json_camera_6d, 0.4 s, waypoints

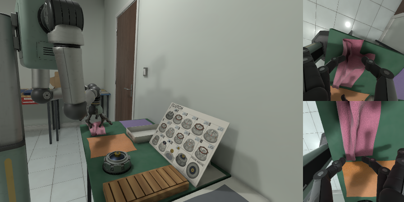R -383 169 1050, -7 98 20, 89 -3 46, 40, tips 0 -29 145, 23 102 129, 0 28 146, -23 103 129. L -464 133 1214, -6 98 19, 73 -9 68, 40, tips 0 30 145, 23 -103 129, 0 -28 146, -23 -101 131. Base. Camera 458, 7 -98 -19
{"right": {"position": [-0.383, 0.169, 1.050], "rotation": [-0.461, -0.205, 0.864, 0.885, -0.034, 0.464], "gripper": 0.040, "thumb": [0.000, -0.029, 0.145], "index": [0.023, 0.102, 0.129], "middle": [0.000, 0.028, 0.146], "ring": [-0.023, 0.103, 0.129]}, "left": {"position": [-0.464, 0.133, 1.214], "rotation": [-0.683, -0.176, 0.709, 0.728, -0.086, 0.680], "gripper": 0.040, "thumb": [0.000, 0.030, 0.145], "index": [0.023, -0.103, 0.129], "middle": [0.000, -0.028, 0.146], "ring": [-0.023, -0.101, 0.131]}, "base": [0.000, 0.000, 0.000]}

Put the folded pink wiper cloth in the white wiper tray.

{"right": {"position": [-0.357, 0.151, 1.061], "rotation": [-0.461, -0.204, 0.864, 0.885, -0.033, 0.465], "gripper": 0.040, "thumb": [0.000, -0.030, 0.145], "index": [0.023, 0.103, 0.129], "middle": [0.000, 0.028, 0.146], "ring": [-0.023, 0.103, 0.130]}, "left": {"position": [-0.438, 0.115, 1.225], "rotation": [-0.683, -0.177, 0.709, 0.728, -0.084, 0.680], "gripper": 0.040, "thumb": [0.000, 0.030, 0.145], "index": [0.023, -0.103, 0.129], "middle": [0.000, -0.028, 0.146], "ring": [-0.023, -0.103, 0.128]}, "base": [0.000, 0.000, 0.000]}
